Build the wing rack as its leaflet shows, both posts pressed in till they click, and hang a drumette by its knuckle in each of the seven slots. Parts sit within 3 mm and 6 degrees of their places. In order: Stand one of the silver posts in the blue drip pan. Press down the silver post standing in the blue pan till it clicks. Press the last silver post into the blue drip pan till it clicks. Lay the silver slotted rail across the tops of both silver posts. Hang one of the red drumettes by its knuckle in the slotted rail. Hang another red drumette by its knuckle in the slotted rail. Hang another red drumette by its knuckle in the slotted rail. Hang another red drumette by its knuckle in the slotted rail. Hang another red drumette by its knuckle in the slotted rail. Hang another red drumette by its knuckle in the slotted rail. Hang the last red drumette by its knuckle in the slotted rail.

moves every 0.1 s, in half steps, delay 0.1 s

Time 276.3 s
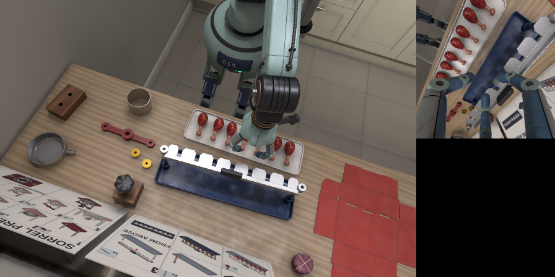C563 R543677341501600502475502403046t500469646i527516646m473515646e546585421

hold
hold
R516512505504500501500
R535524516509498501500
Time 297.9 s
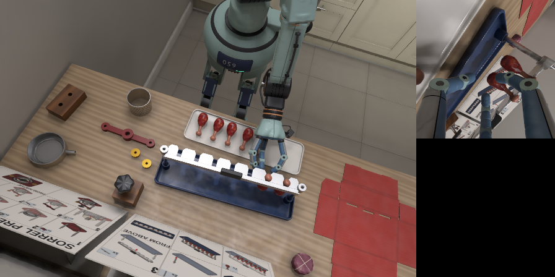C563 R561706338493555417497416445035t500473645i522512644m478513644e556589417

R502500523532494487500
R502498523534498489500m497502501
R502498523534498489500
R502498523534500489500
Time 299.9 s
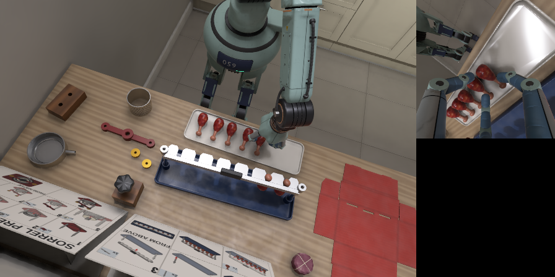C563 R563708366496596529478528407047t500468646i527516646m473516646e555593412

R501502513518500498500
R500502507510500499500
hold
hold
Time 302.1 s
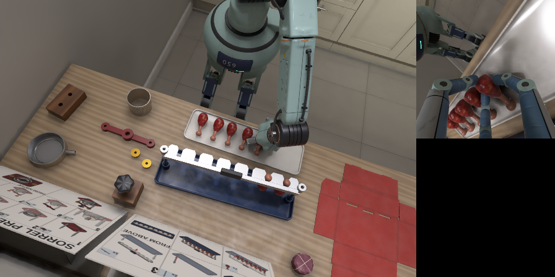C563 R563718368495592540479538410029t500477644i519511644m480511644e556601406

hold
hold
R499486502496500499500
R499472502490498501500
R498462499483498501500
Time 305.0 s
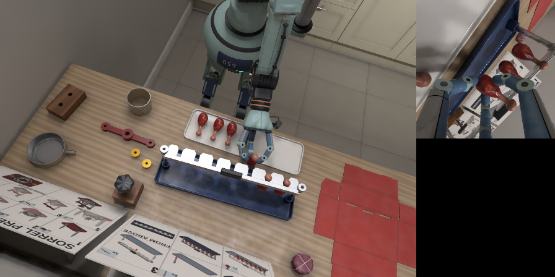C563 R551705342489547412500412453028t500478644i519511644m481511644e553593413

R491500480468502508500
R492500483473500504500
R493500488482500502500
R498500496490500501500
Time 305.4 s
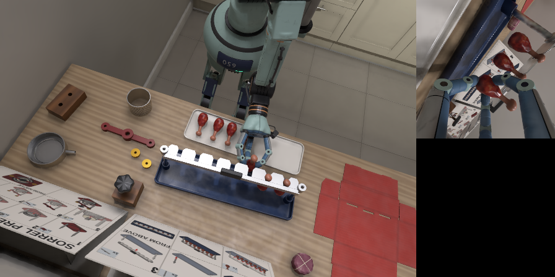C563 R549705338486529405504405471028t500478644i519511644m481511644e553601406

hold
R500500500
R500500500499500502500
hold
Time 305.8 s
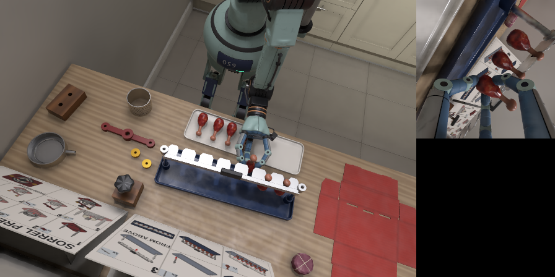C563 R549704337486524404505403475028t500478644i519511644m481511644e553603404

hold
R498500492504500498500
R496500483508500498500
R493500474508500498500
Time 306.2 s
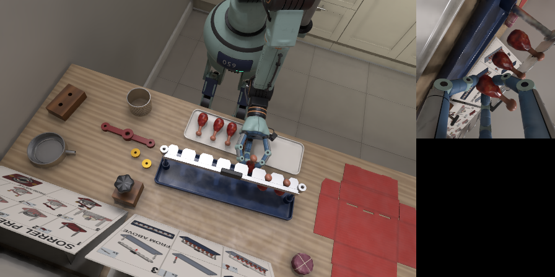C563 R549705336486526404504404473028t500478644i519511644m481511644e553602405

R491502470507500497500m534482475
R490502467
R494504470
R496506481
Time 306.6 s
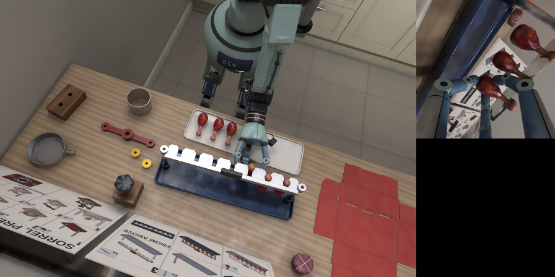C563 R547705330486529405503405470028t500478644i519511644m481511644e551602405

R498506492t500521489i473485483m527486483
Rt500508497i490495496m510495496
Rt500499500i501500500m499500500
Rt500497500i502501500m498501500
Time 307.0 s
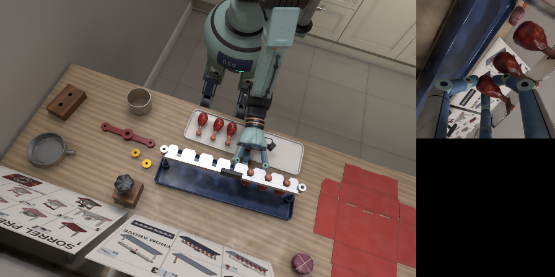C563 R547706328486529405503405470029t500477644i519511644m480511644e551603405

R500502500t500495500i503502500m497502500
Rt500492501i506503501m494503501
Rt500493502i508504502m492504502
Rt500495502m494503502
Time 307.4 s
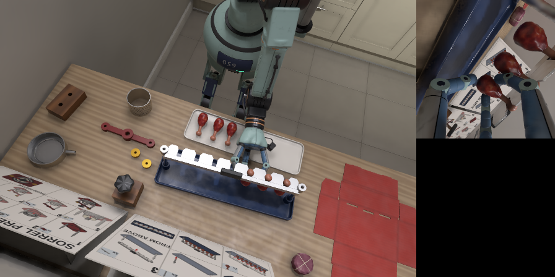C563 R547706328486530406503405470042t500470645i525514645m475514645e551603404

Rt500497501i503502501
hold
hold
R502500511503500499500
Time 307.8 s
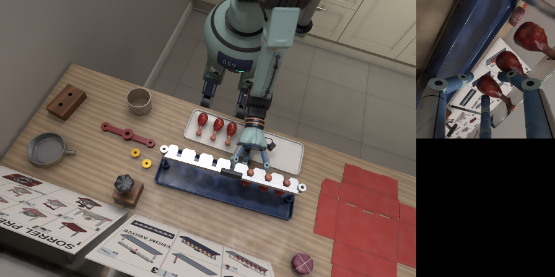C563 R547706328486530406503405470051t500466646i529517646m471517646e551603404

R504498527507500500500
R505496539514502497500i501500500
R507498545519502496500i500499500
R506498538526500493500t500507498i491495497m509495497
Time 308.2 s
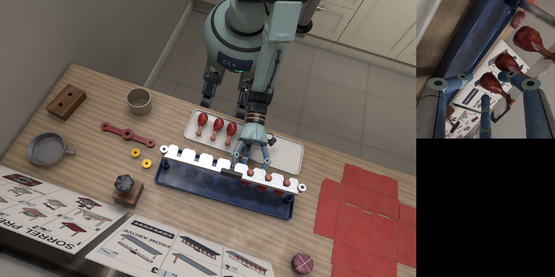C563 R547706334486537408502407463051t500466646i529517647m471517646e552597409

R505498529531498489500t500502500i498499500m502499500
R501498527533496486500t500510497i488493496m512493496
R502498525534496484500t500498501i503502501m497502501
R502498525534498484500
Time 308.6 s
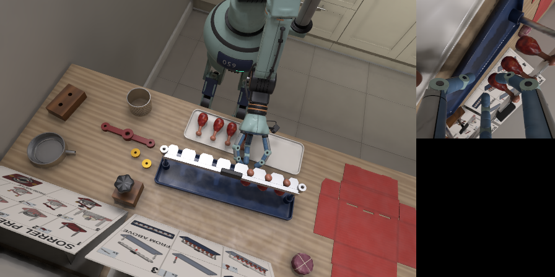C563 R549706342492558419495418443035t500473645i522512644m478512644e549586419

R504498524535500487500
R504498524536500488500
R504498524536502488500m499500501
R504500524536504488500
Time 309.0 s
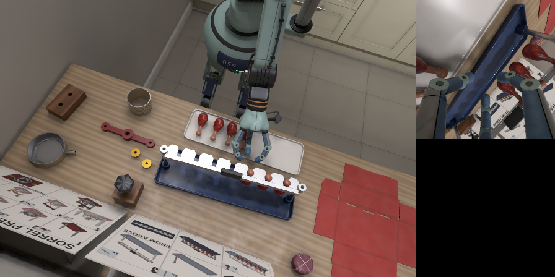C563 R549707348499577436488437423047t500468646i527516646m473516646e548580427

R504500524538504489500
R504500524537506491500
R504500524537506491500
R504502524539506492500
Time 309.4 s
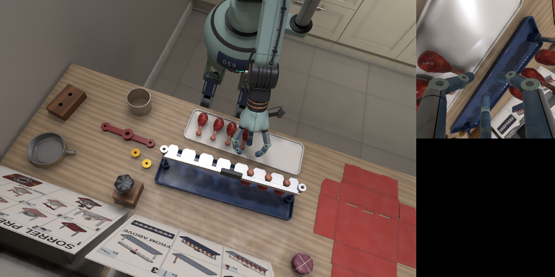C563 R550707354503591460481461410047t500468646i527516646m472516647e547579429

R504502524539508495500
R504502524538508496500
R505500522538506496500
R504502524539506499500
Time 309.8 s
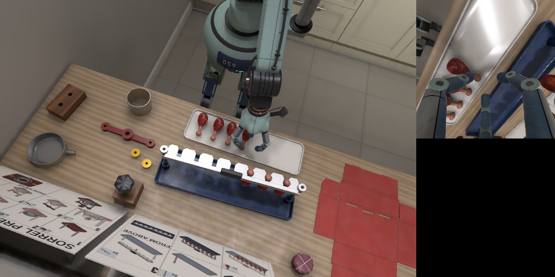C563 R551707360505599487474489404047t500468646i527516646m472516647e547581425

R505502525538506503500
R506502523538506508500
R506502523538504508500
R504504524536504507500
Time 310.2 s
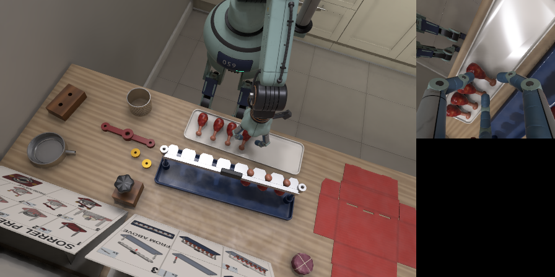C563 R552707366502599515470515406047t500468646i527516646m472516647e548587419

R504504524536504504500
R502502518529504500500
R502502511518504498500
R502502508511502498500
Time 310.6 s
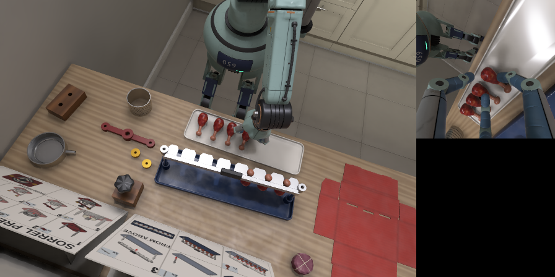C563 R552708371501593537467535413047t500468646i527516646m472516647e549593412

R501500503
hold
hold
hold
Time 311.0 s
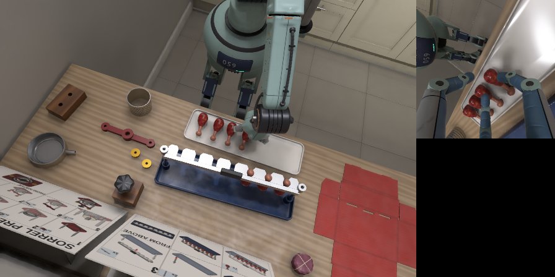C563 R553708372502592540467538414047t500468646i527516646m472516647e549594412

hold
R498516503500498500500
R494532506500496500500
R495540504
R497538501
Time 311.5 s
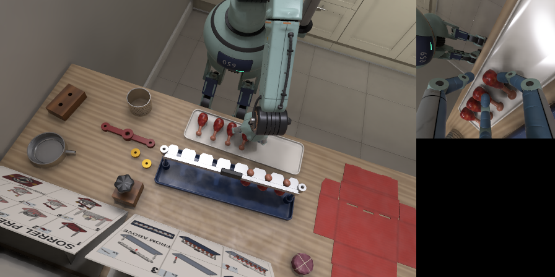C563 R552713373501591540468539413047t500468646i527516646m472516647e549596410

R498530499
R500520500
R500510500
hold
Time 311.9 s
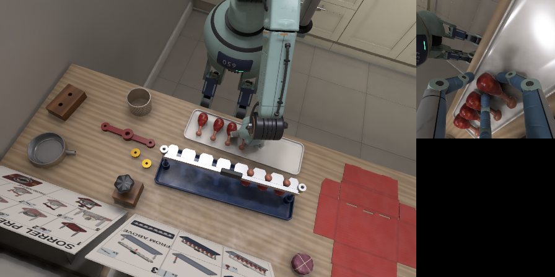C563 R552718372501591540468539413047t500468646i527516646m472516647e549599408

hold
Rt500506500i496498501m505498500
Rt500510500i491495501
Rt500505500m505498500
Rt500505500i495497500m505497500
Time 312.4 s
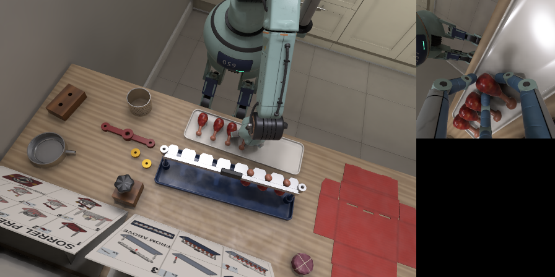C563 R552718372501592540468538413036t500474647i522513647m477514647e549599407

Rt500499500i501500499m505497500
Rt500514495i484490492m515491493
Rt500523489i472483482m525485484
Rt500524488i471483482m525485484
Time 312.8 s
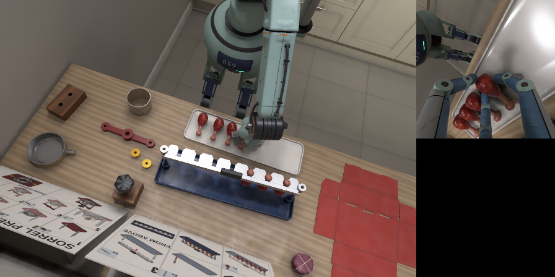C563 R552718372501592540468538413031t500476647i520512646m481511646e549599407

Rt500522489i473484484m523487486
R500498500499500502500t500521490i474484485m522487487
R500486500494498501500i474484484m522487486
R500472500490498501500
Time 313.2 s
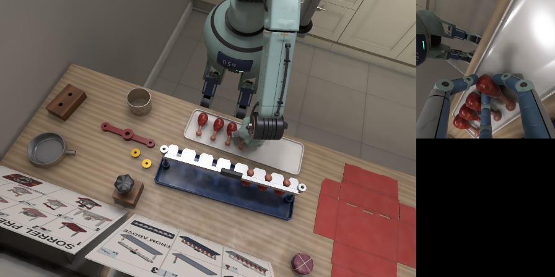C563 R552717372500592539468537413030t500477646i520512646m481512646e549597409

R500462500484498502500
R498458496477496502500
R493470488471496500500
R490484482466496497500
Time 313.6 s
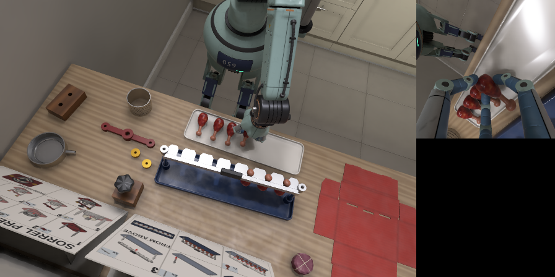C563 R551710371499597523470521407030t500477646i520512646m481512645e549588418

R487492480464496493500t500521489i473483483m523486486
R485494479464496493500t500524487i470481480m526484483
R487496480462494497500t500527485i467479476m529482479
R487496480461494501500t500530483i464477472m533480475
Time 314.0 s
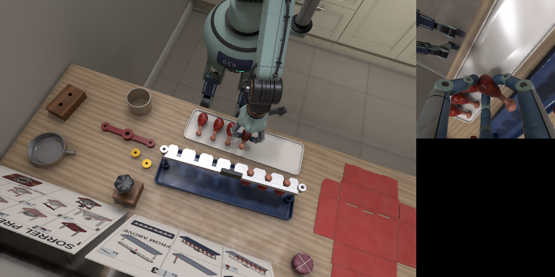C563 R548709365503600496474496403029t500477646i520512646m481511645e546581426

R487496480463494502500t500530482i464477471
R487496480462492504500
R490496479461492505500t500527485i467479476m530482479
R489496481462494506500t500530483i464477472m533480475
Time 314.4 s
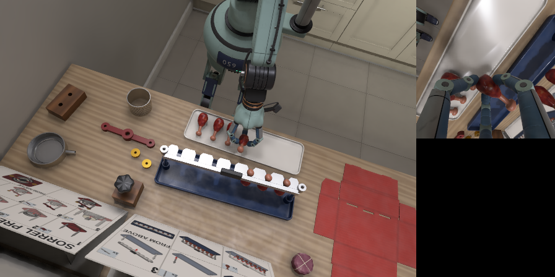C563 R546708361501596471479472406029t500477645i519512646m481511645e546579430

R488498478461494508500t500530482i463477471m534480474
R488498478461494508500
R487498480463496509500m533480474
R487498480462496511500t500528484i466478474m531481477
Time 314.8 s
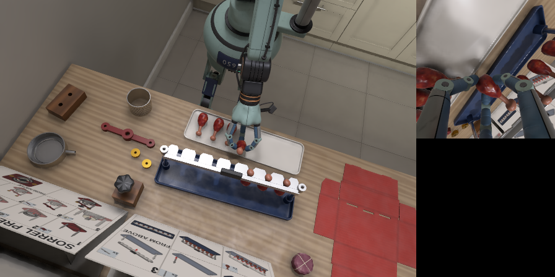C563 R543707355498584445486446417029t500478645i519512646m481512645e545578431

R487498480464496512500t500529484i465478473m532480476
R489500481464498512500t500530482i463477470m534479474
R488500478464500512500
R489500476464500512500
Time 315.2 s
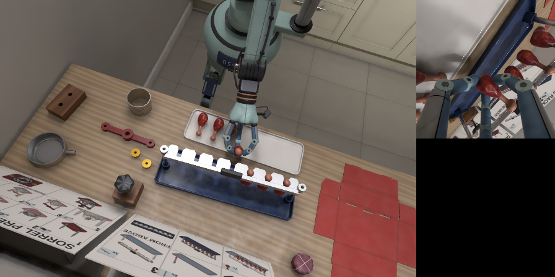C563 R540706349493563423494422437029t500478645i519512646m481511645e545584423

R489500476464502515500
R488500478464504515500
R489500476464504512500
R489500476465500510500
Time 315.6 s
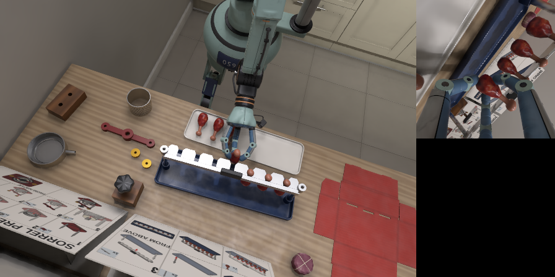C563 R538705344486539409501408460029t500478645i519512646m481511645e545594411

R490500482471498508500
R493500488478498505500
R497498493t500528484i465478473m532480477
Rt500523489i471481481m525484484
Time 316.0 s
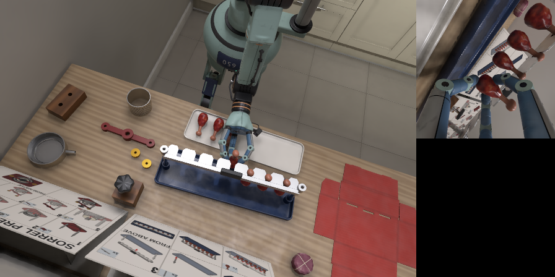C563 R536705341486524404505403475029t500477645i519512646m481511645e543603405

R500500500498500499500t500522489i473481482m524485485
hold
hold
hold
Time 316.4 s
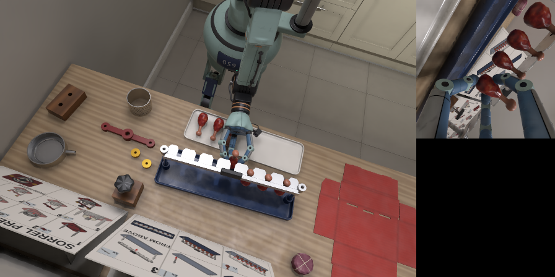C563 R536705341486524404505403476029t500477646i520511646m481511645e543603404

R498500492504500501500
R496500483509500501500
R494500477509500501500
R492502471
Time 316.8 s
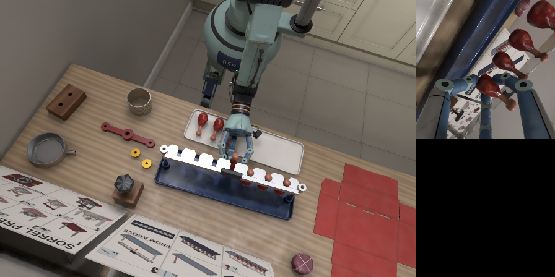C563 R535705337486528405505404471029t500477646i520511646m481511645e543601406

R490502467503500499500
R492504471
R496504481
R498508492t500517492i478486488m518488490
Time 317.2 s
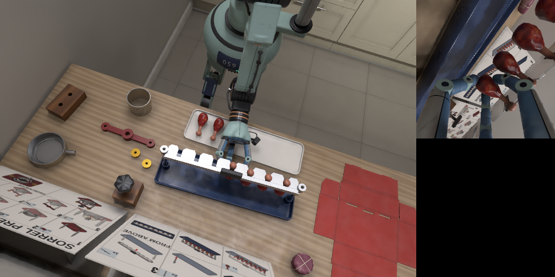C563 R534706331486529405505405470029t500477646i520511646m481511645e542602405

Rt500506498i492495497m507496497
Rt500499500i501500500m499500500
Rt500496500i503501500m498501500
Rt500495500i504501499m496501500
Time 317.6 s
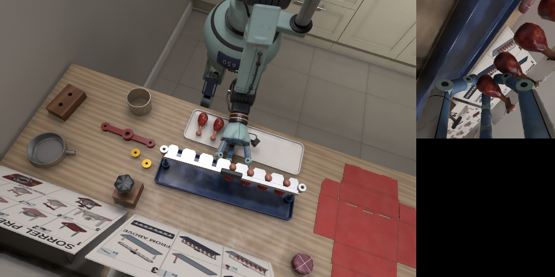C563 R534706331486529405505405470034t500475646i522513647m479513646e542603405

Rt500494500i505502499m495502500
Ri505502500m494502501
Ri503502501m497502501
Ri501501500
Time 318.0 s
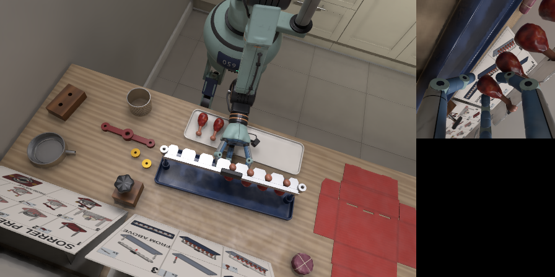C563 R534706331486529405505405470045t500470646i527515647m473515646e542603405

Rt500500501
hold
hold
R501498513504500501500
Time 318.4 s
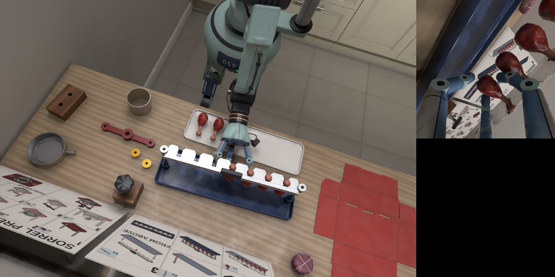C563 R534706331486529405505405470046t500469647i527516646m473516647e542603405

R504498527507500500500
R505498539513502499500
R507498545521502497500
R505496539528500494500
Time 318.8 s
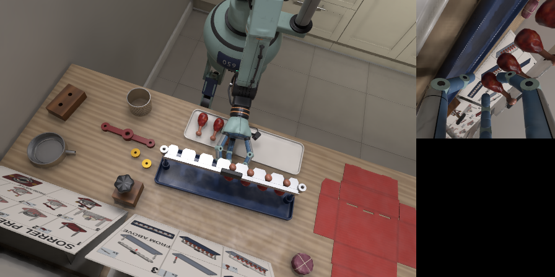C563 R535706339485538409504408461046t500470647i527516646m473516647e543596410

R504498531533498490500
R501500527534498489500
R501498527535498490500
R501498527535498490500
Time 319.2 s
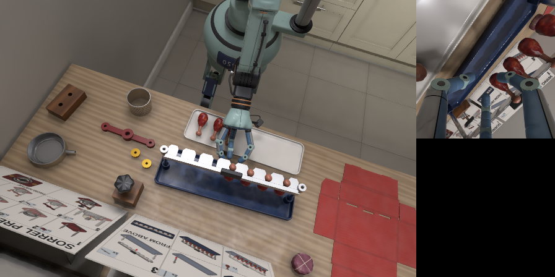C563 R536706346490560421498420439046t500470647i527516646m473516647e543586421

R504498527537500491500
R502500525536502492500
R502498525537502491500
R502500525537502491500
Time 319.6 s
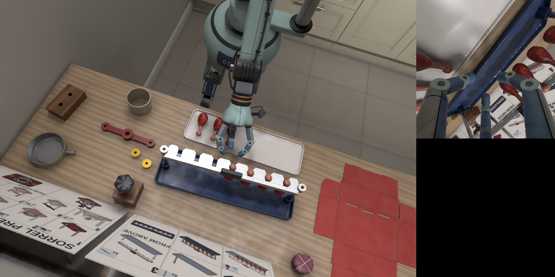C563 R536707352494580440493440421046t500470647i527516646m473516647e543579429

R502500525536502492500
R502500525538504494500
R502498525538506494500
R504500524537506495500
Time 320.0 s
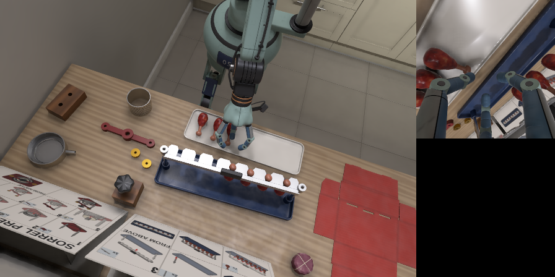C563 R537707359497593464488464408046t500470647i527516646m473516647e543578431

R502500523538504496500
R502502525538504496500
R502502525537506498500
R504502524536506500500
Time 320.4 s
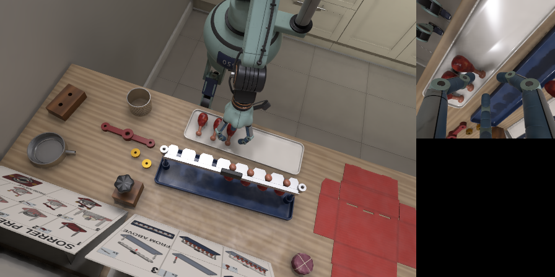C563 R537707365498600491484491402046t500470647i527516646m473516647e543580428

R504502524537504502500
R502504525537504505500
R502504525537504505500
R504502524536502504500
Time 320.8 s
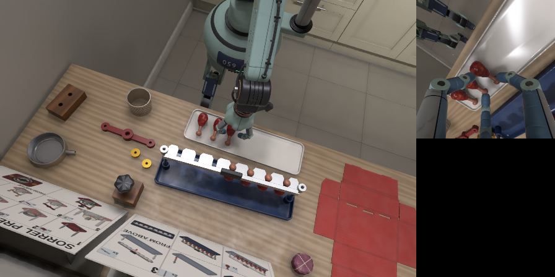C563 R538708372496598518480517403046t500470647i527516646m473516647e544585421

R504502524535502501500
R501502520529502500500
R500502514520502499500
hold
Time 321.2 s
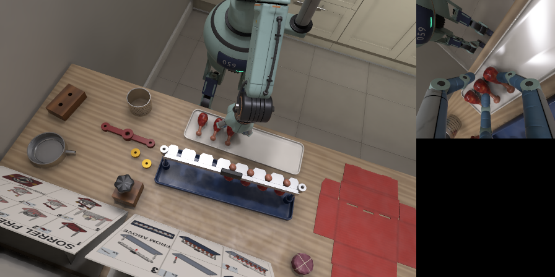C563 R538708377496592538479537409046t500470647i527516646m473516647e544590415

R501502503503500499500
R502500501
hold
hold
hold
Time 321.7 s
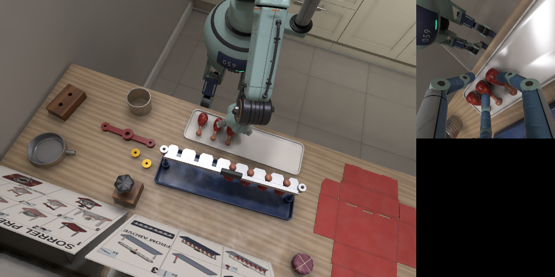C563 R538708377496592540479538410046t500470647i527516646m473516647e544591415

R501516498
R503530495500498500500
R502538497
R501538498
